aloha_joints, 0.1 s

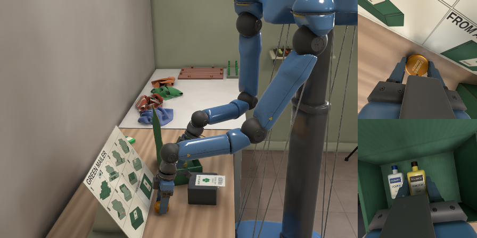R joints -23 -7 104 -14 -73 31, 471 -107 42, 46 -5 -89, -11 -99 0, 45. L joints -8 24 63 -1 -75 2, 620 142 19, 21 -2 -98, -11 -99 0, 56. Torso joints 740. Base. Camera 881 1271 871, -27 -88 -39, -95 31 -4
[-0.140, 0.426, 1.097, -0.009, -1.315, 0.026, 0.60, -0.397, -0.124, 1.812, -0.240, -1.266, 0.536, 0.48, 0.740, 0.000, 0.000, 0.000]

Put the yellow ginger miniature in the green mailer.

[-0.140, 0.426, 1.098, -0.010, -1.316, 0.027, 0.54, -0.396, -0.124, 1.766, -0.243, -1.219, 0.546, 0.43, 0.740, 0.000, 0.000, 0.000]
